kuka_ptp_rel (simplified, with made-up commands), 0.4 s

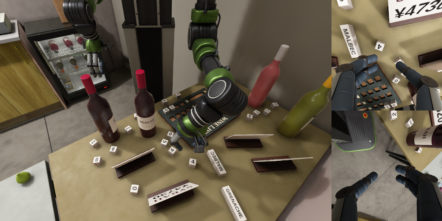R joints -2 -61 144 0 -104 2, 110 -221 1015, 33 -1 -95, 95 0 33, 37, tips 0 -28 146, 12 26 146, -12 26 146. L joints 1 -3 97 40 -91 95, 442 159 925, -1 0 -100, 7 -100 0, 37, tips 0 27 145, 12 -27 147, -12 -26 147. Torso joints 800. Base. Camera 719 86 1389, -70 -1 -72, 0 100 -1

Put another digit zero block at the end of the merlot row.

R: PTP_REL {A1 -0.06, A2 -0.01, A3 0.00, A4 0.02, A5 0.01, A6 0.07}
R: GRIP(37.5)
L: PTP_REL {A1 -11.36, A2 12.79, A3 -19.81, A4 -0.47, A5 10.70, A6 1.96}
L: GRIP(36.2)
